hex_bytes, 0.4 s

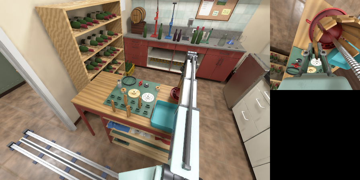R 444 622 811, 0 100 0, 17 0 -99, 13. Base. Camera 828, 0 69 73, 100 0 0

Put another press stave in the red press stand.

80A7F68D48008007E4FFF800800800
